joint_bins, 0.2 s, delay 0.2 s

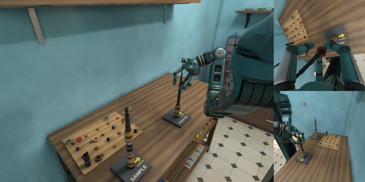R joints 68 40 109 85 -112 154, 376 -285 236, 38 32 -87, -81 -34 -48, 33, tips 0 -26 152, 21 12 152, -21 12 152. Torso joints 563. Base. Camera 110 446 625, 53 -69 -49, -80 -60 -3

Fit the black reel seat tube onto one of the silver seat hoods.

128 128 128 128 128 128 81 128 128 128 128 128 128 128 128 128 128 128 128 128
